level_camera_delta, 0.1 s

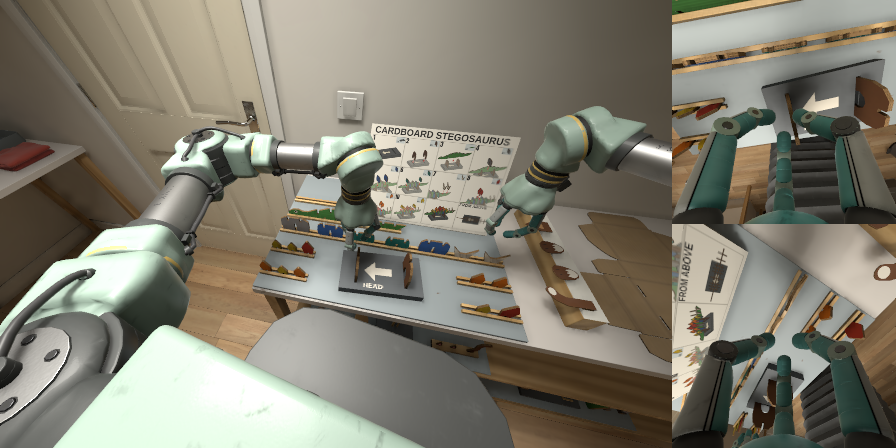R 404 423 360, 0 100 0, -21 0 -98, 24, tips 0 -20 147, 17 10 146, -17 10 146. L 50 456 355, 6 100 3, 98 -7 16, 24, tips 0 20 147, 17 -10 147, -17 -10 146. Base. Camera 586, 0 75 66, 100 0 0

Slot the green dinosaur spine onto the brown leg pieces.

R500500500500500500501t500500500i500500500m500500500 L496490532499476501501t500500500i500500500m500500500 B500500500
